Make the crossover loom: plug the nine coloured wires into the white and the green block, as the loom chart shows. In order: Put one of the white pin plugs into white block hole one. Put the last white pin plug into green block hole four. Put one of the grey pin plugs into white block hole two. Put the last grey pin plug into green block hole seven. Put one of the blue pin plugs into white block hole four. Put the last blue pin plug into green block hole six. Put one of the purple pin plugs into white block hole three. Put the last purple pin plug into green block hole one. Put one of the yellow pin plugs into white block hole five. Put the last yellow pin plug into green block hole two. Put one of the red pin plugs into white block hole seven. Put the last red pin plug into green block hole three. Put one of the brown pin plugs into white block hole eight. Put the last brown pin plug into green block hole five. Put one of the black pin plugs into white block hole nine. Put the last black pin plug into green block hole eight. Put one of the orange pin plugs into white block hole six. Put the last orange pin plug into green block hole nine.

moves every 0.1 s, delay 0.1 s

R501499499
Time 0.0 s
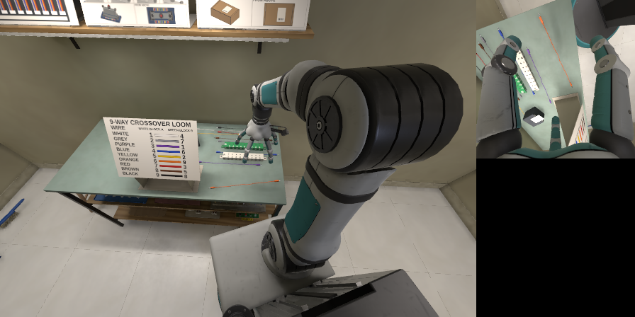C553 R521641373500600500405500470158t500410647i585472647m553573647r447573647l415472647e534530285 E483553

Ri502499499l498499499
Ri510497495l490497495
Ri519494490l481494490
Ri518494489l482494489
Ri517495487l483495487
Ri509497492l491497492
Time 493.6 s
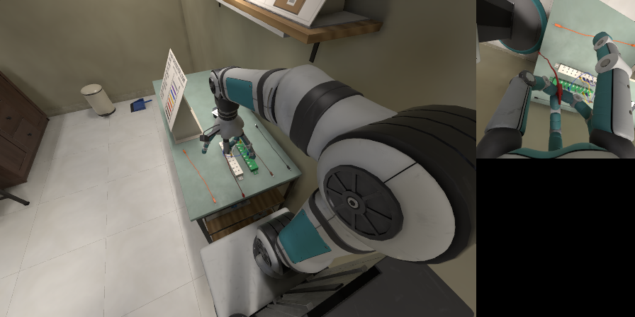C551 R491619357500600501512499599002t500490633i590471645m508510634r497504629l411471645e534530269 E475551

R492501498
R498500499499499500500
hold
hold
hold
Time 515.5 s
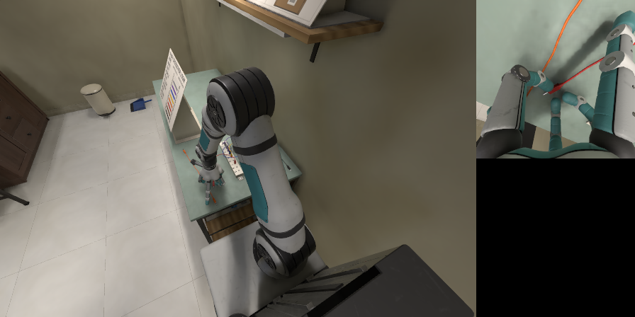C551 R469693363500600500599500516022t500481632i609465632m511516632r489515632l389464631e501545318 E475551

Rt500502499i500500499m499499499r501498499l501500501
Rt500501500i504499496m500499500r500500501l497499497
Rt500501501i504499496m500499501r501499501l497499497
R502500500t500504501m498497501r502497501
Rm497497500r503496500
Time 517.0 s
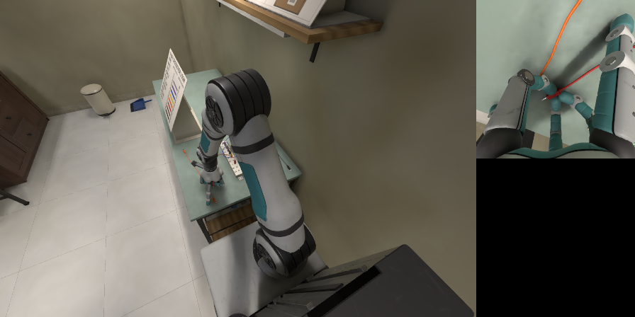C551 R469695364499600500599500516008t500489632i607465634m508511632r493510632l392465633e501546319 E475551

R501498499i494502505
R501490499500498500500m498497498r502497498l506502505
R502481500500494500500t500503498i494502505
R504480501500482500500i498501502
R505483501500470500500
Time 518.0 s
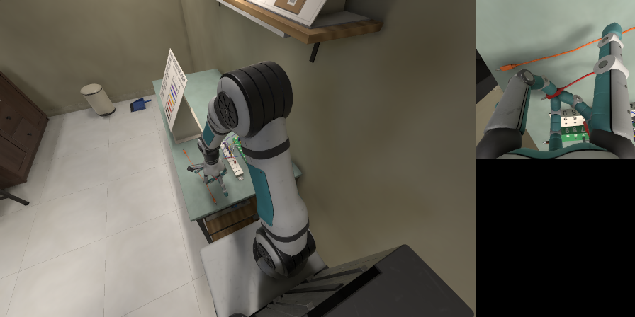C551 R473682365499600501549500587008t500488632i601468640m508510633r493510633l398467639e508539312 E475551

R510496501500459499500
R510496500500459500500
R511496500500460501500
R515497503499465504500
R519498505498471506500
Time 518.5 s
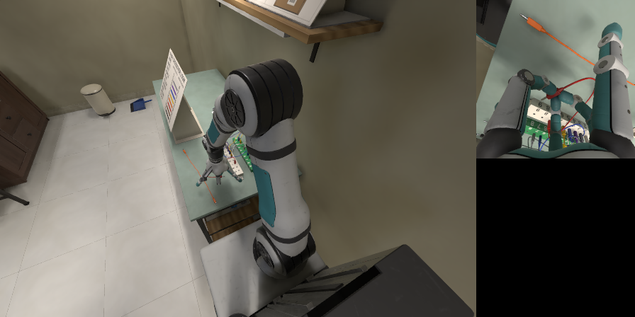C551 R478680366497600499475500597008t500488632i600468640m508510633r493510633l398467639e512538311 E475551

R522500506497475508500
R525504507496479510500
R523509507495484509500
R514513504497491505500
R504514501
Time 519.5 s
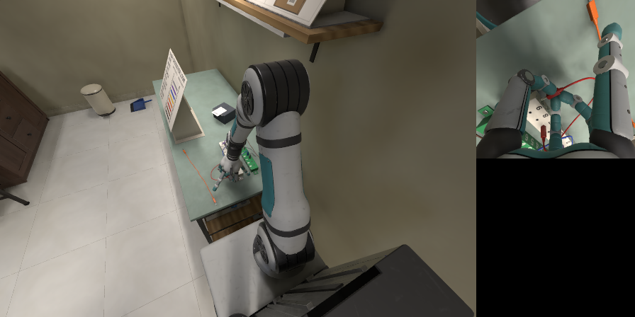C551 R488686369484598490444500583008t500488632i600468640m507510632r493510633l398467639e516542320 E475551

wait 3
R500499499
hold
hold
R502505501
R502510503t500502499i503499497m499497498
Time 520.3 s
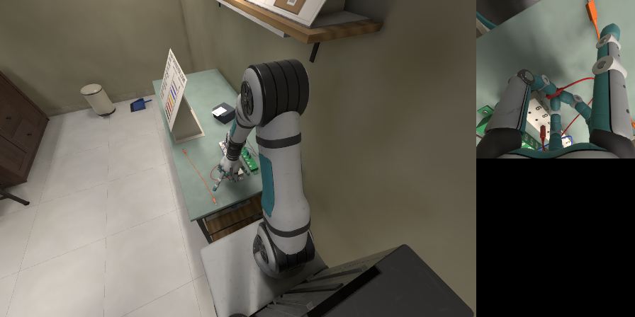C551 R488687369484598490444500583008t500488632i599468641m507510632r493510633l398467639e516542320 E475551

R503507504i504499497m499498498l499499499
R505501504i505498496r501497498l498499498
R506499502502500499500i507498495m499498499r501498498l496500497
R505497502503500496500t500501499i507498495l498500498
R504495501505500493500i506498495
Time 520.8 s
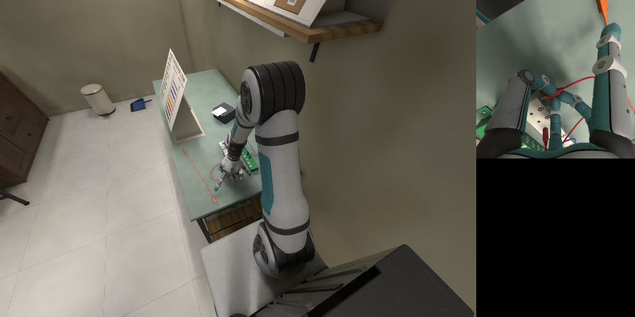C551 R490689370487599491444500583008t500488633i602467639m508510633r493510633l396466637e516543321 E475551

R504493501506500491500i504499497l501501501
R504493501507500491500t500502499m500499499r500498499
R505494502507500490500i503499497l499500500
R506494502507500490500
R506495502506500490500i502499498l498499498
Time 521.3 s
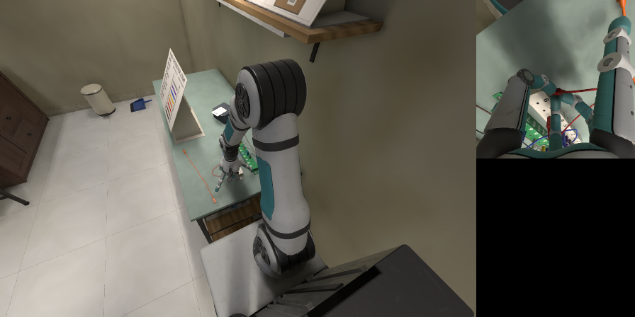C551 R493686372504600503444500583008t500488633i606466636m508510632r493509632l395466636e513540316 E475551

R506496502506500490500l497499497
R507497503507500491500r501500500
R506498503507500491500
R505499503506500492500
R504499501m499499500l495498496
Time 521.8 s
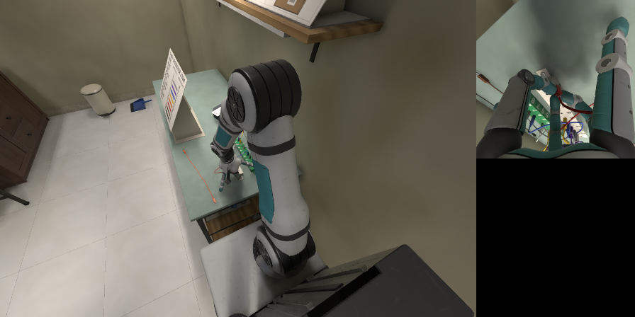C551 R496685374522596515444499583007t500489633i605466636m508510632r493508632l396466637e510540314 E475551

hold
Rm498499499
hold
hold
hold
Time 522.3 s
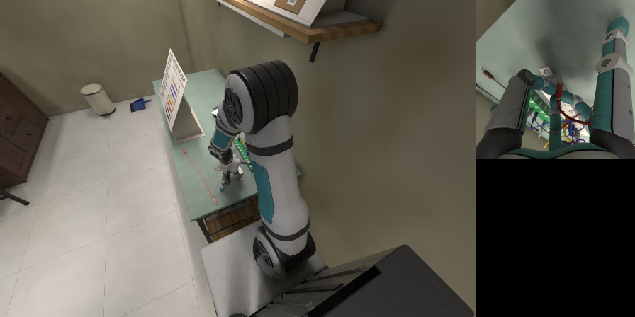C551 R497685374524596517444499583007t500489632i605466636m508510633r493508632l392465633e510540314 E475551

R498493498t500502499i504499497
R496486496t500505497i503499498m497496497r503497497l501500500
R498476497499500502500t500507495i500500499m495493494r505495495l503501502
R501468500497500504500t500508494i496501503m494492493r505494494l505502504
R502461503493500509500i494502505r504496496l506502505
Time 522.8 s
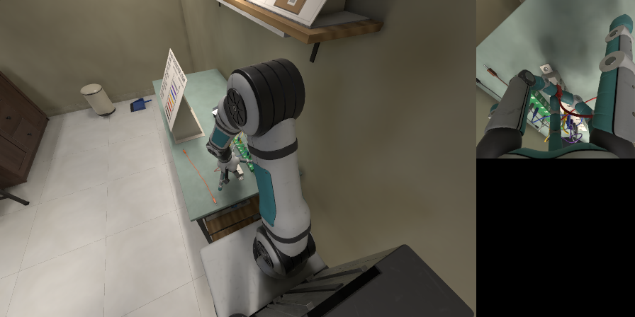C551 R496677374522596516444499583004t500490632i606466635m507511633r495505629l394465635e514536307 E475551

R502457504491500513500i494502504m494491493l506502504
R502456507491502513500i494502504r504498498l506502504
R502456510493504511500l505502503
R503457514495505507500i495502503l506502504
R504458516497507503500
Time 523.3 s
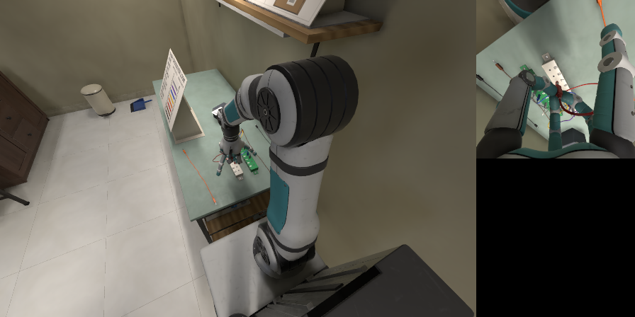C551 R495653377501600502447499585003t500490632i598468641m507511633r495504629l402468641e523532297 E475551

R504459517499509501500i495502503m494491492l504501502
R504460519500512500500
R504465523500520500500t500506496i497501501m495492493r503500498
R505472526500529500500t500507495m494491492r504499498l502501501
R506484527500538500500i498500501l503501501
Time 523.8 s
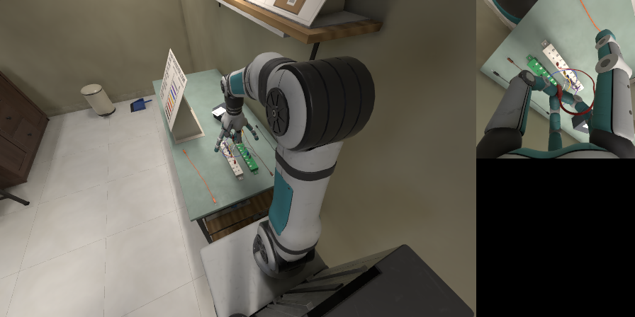C551 R497632389500600500473500596003t500490632i592470644m507511633r496504629l408470644e524532299 E475551

R505496527500543500500i498501501r504499497
R505501526500544500500l502501501
R506502526500544500500
R506503526501545500500
R507507527501543501500
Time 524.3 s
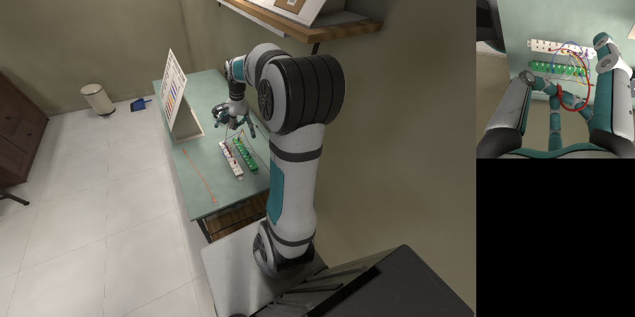C551 R500631404500600499553500585003t500490632i590471645m507511633r496504629l411471645e522537311 E475551

R509518526501534501500
R511529525501524501500
R512535522501513502500
R512537517501506502500
R510537513502503501500
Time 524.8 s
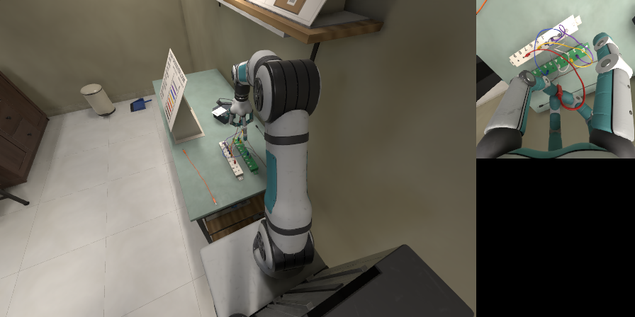C551 R505645417498600500587502550003t500490632i590471645m507511633r496504629l411471645e522544325 E475551

R508536511502502501500m494490491r505499497
R505535507
R504533504t500506496i499500500m494491492r504501498
R502532501t500505497m495492493r504501499
R501531499t500504497r503501500
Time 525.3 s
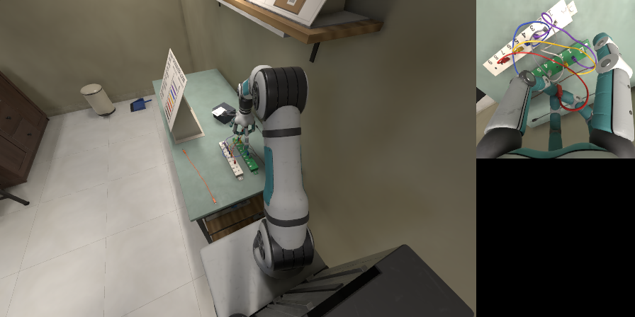C551 R508665422497600502588502548003t500490633i589472645m508510633r496505629l411471645e522552335 E475551

R500527499
R501520499r502500499
R501511499
hold
hold
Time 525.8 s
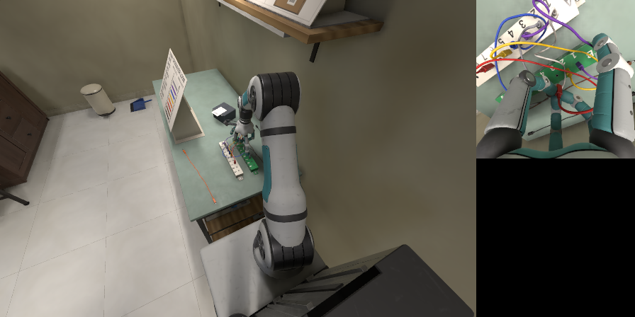C551 R508676422497600502588502548003t500490633i589472645m508510633r497506630l411471645e521555338 E475551

hold
R497506499499499500500
R494512499498497499500
R497511500498497499500
R501506500t500507495m494494495r501497499
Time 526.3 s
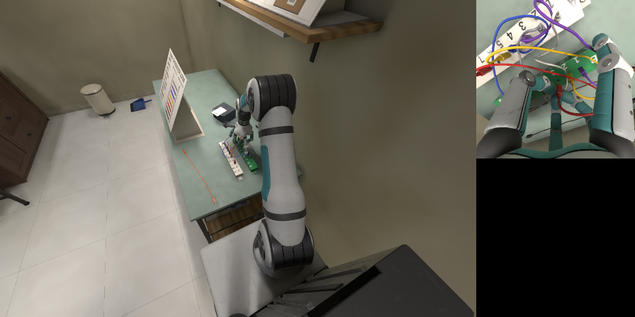C551 R506680422498600500586502550003t500490633i589472645m508510633r497506630l411471645e520558341 E475551

R503505498
R503504498
R502504499
R501504500
R501505500
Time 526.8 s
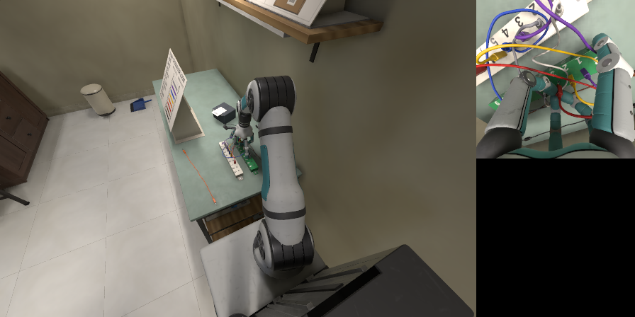C551 R507683422498600499586502550003t500491633i589472645m507511633r496505631l411471645e521559342 E475551

R500505499
R500504499t500507494m495492494r502497497
Rt500508494m494491494r503497497
Rt500509493m494490493r504496496
Rm494490492
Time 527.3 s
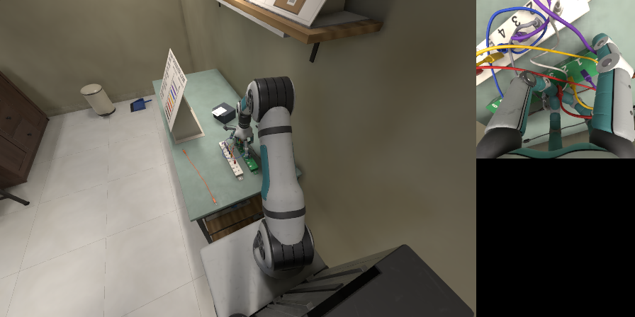C551 R507684423497600500586502550003t500491632i589472645m507511633r496504630l411471645e520559343 E475551

hold
hold
R501503499
R501505499
hold
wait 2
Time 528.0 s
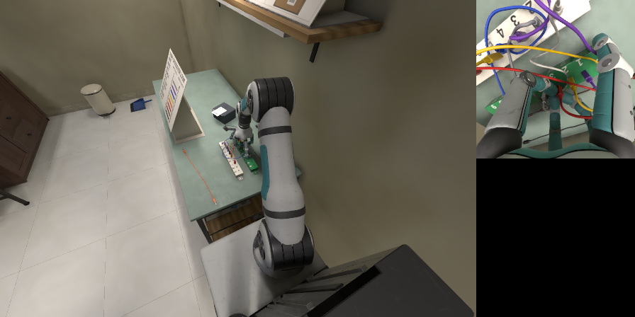C551 R507685423497600500586502550003t500491632i589472645m506512633r495504630l411471645e520560343 E475551

R500504499
R500505499
hold
R501505499
hold
hold
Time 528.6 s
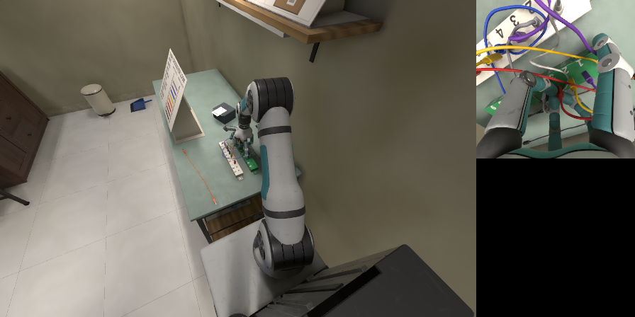C551 R507685423497600500586502550002t500491632i589472645m505512633r495503630l411471645e520560344 E475551

Ri501499500r504498497
Rt500505496i507498497m498492495r502501499l495498498
Rt500497499i516495491m501497498r498506502l490497494
Rt500492501i517494489m504501499r495510503l481494488
Rt500492502i515495488m505502500r495510504l484494488
Rt500494501i510496491r495509502l489496491
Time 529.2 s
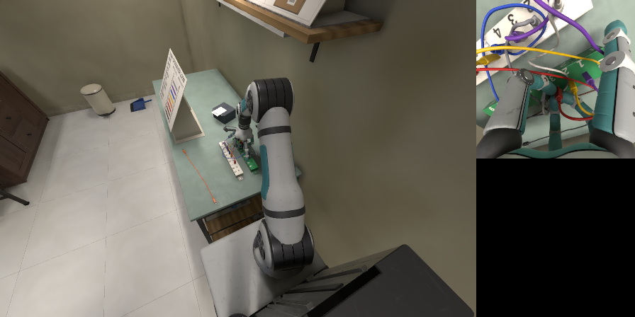C551 R507686422498600499586502550013t500485632i606465635m509512632r492510631l393465634e520561343 E475551

Rt500498500r496506502
Rm500501500r497505502l493498493
R501498499r497504502
R500494500r497503502
R500489500500500499500i501500500l496499496
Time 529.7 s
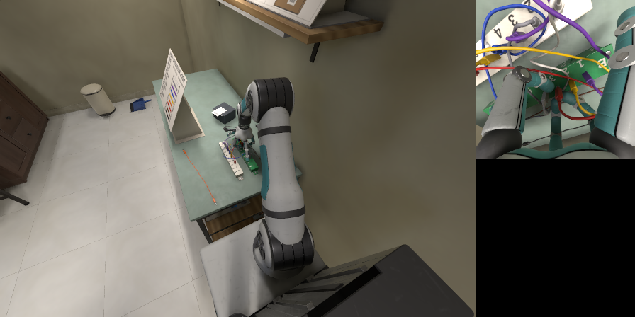C551 R507685422498600499586502550019t500482632i612463629m510514633r490516632l390464632e520560343 E475551

R500486501r498501502
R499487501501500499500r500499501
R499488501r501497499
R500489501r502497499
hold
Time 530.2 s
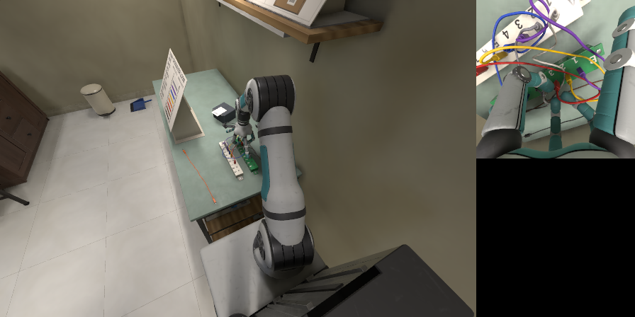C551 R507679423499600500586501550019t500482632i613463629m510514633r489515633l391465632e520557341 E475551

R500498500
Rt500502500m499498500r501498499
Rt500505500m497496500r503496499
Rm497496500r503496500
R501499499t500505500m497496500r503496500
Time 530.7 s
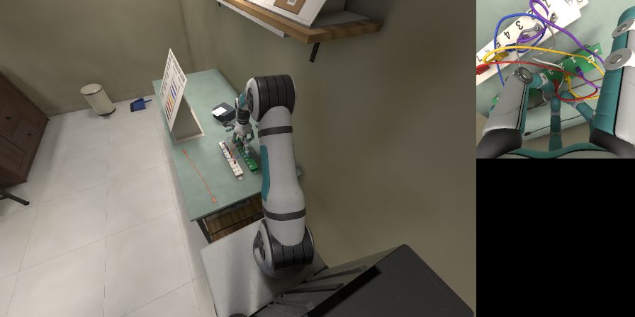C551 R506678423499600500586501550011t500487632i613463629m508511633r492511633l391465632e520558341 E475551

Rt500505500m497496500r503496500
Rt500505500m497496500r503496500
Rt500505500m496495500r504496500
Rt500505500m495494501r505495501
Rt500505500m495494500r506495500
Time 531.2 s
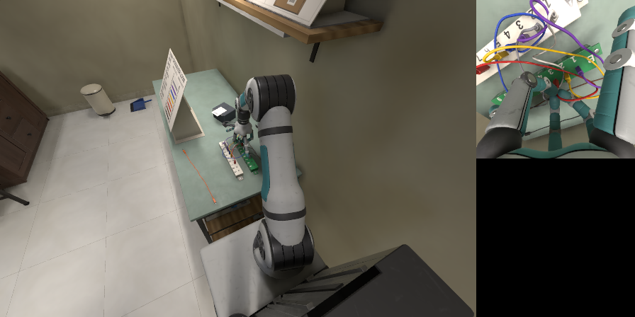C551 R507678423499600500586501550001t500493634i613463629m506506635r493506635l391465632e520557341 E475551

Rt500501499m497498498r507494499
Rt500503497m496497497r505498497
Rt500505495i498501502m495495496r505497495l499499499
Rt500505496i496502504r504498496l501500500
Ri495502504l501500501
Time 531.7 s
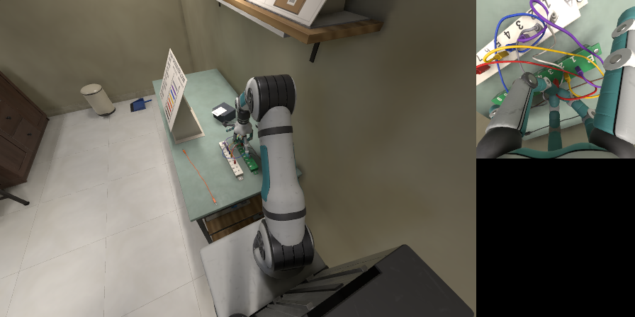C551 R506678424499600500586501550000t500492634i611464631m505505636r494503636l392465633e520557341 E475551

Ri496501503
Ri497501503l500500499
Ri495502504
Rt500507495m494494496r506496496l501500500
R500503499t500512490i498501502m491490491r509492491l504501503
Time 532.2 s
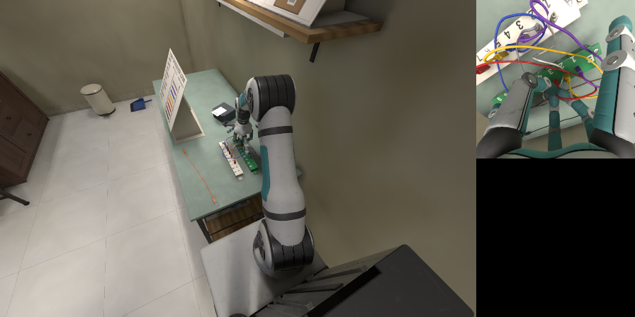C551 R506678424499600500586501550000t500492634i604467637m505505636r494503636l394465635e520557341 E475551

R500506499t500518483i497501502m487485485r513487484
R501508499t500521479i496501503m486483481r515485480l506502504
R501510499t500520480r515485481l506502504
R501512498i495501503m486483482l506502504
R500513498l506502504
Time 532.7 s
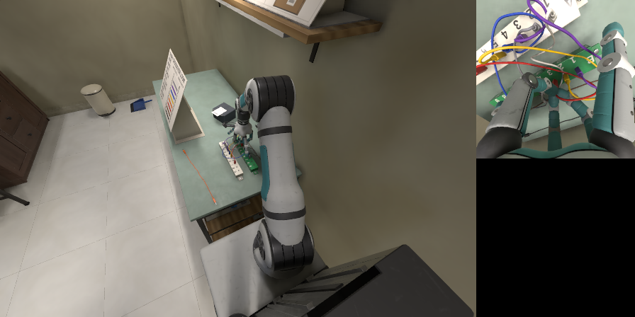C551 R506680424499600501586500550000t500493633i600468640m505504635r494502635l402468640e520559342 E475551

Rl507502504
Ri496501502l506502503
R500509498l505502502
Ri496501502
Ri496501502
Ri497501502
Rt500520482i498501501r514486483
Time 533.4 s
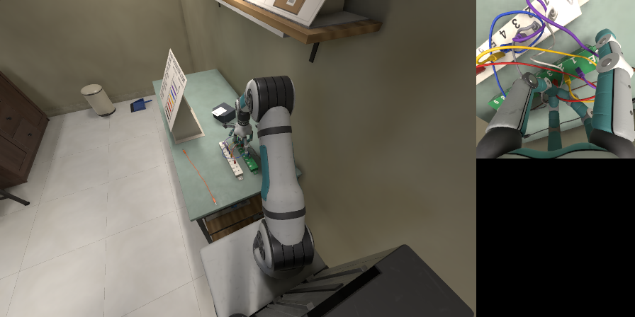C551 R506681424499600501586500550000t500493633i591470644m505504634r494502635l411471645e520559342 E475551

R499506498t500509493i505499497m493493494r507495494l494498497
R499503498t500484508i515496490m509514507r492516507l487496493
R500501498t500467513i518494488m519528512r481532512l483495489
R500498499t500463513i515495489m519529512r481531511l487496491
R501495499t500474506i509497492m515522506r486521505l490497492
R501493499t500490501m507511501
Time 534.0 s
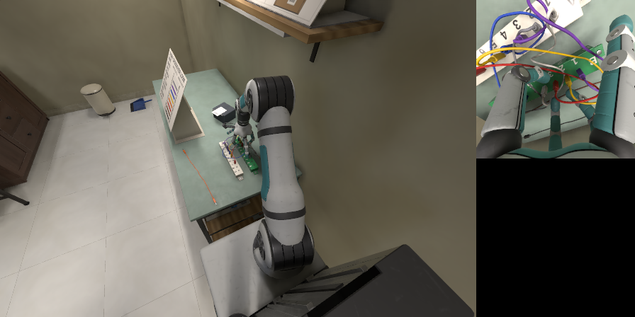C551 R506680423499600500586501550059t500461646i610464632m521530646r478530646l394466634e520558341 E475551

R501495499i504499496m503504500l496499497
R500496499i504499496m501501500
R500496499l498499499
R501496499l499499499
R501496500
